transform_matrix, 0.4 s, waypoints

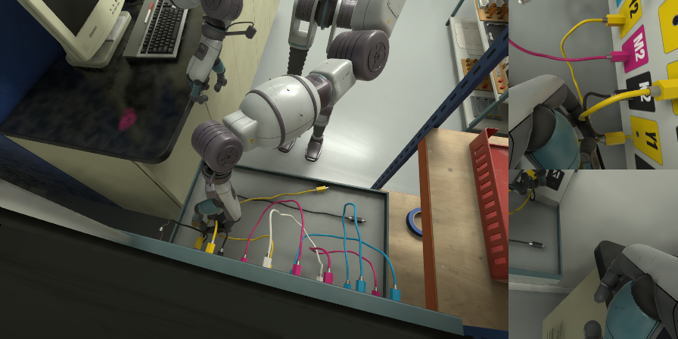R 559 -195 964, -1 -4 -100, 94 -34 0, 16, tips 24 33 133, 25 84 136, 9 55 93. L 934 -35 908, 64 -49 -58, 18 -65 74, 0, tips 22 -55 134, 27 -72 136, 9 -56 78. Base. Camera 1010 198 1539, -40 -25 -88, -40 91 -7
right matrix: 0.341 0.940 -0.008 0.559 0.939 -0.341 -0.036 -0.195 -0.036 0.005 -0.999 0.964; gripper: 0.016; thumb: 0.024 0.033 0.133; index: 0.025 0.084 0.136; middle: 0.009 0.055 0.093
left matrix: 0.743 0.180 0.645 0.934 0.584 -0.646 -0.492 -0.035 0.328 0.742 -0.585 0.908; gripper: 0.000; thumb: 0.022 -0.055 0.134; index: 0.027 -0.072 0.136; middle: 0.009 -0.056 0.078
base: 0.000 0.000 0.000

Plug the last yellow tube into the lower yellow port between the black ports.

right matrix: 0.341 0.940 -0.008 0.560 0.939 -0.341 -0.035 -0.195 -0.036 0.005 -0.999 0.964; thumb: 0.025 0.032 0.133; index: 0.025 0.084 0.135; middle: 0.009 0.054 0.093
left matrix: 0.711 0.196 0.676 0.943 0.615 -0.639 -0.462 -0.033 0.342 0.744 -0.575 0.908; thumb: 0.026 -0.068 0.125; index: 0.029 -0.059 0.129
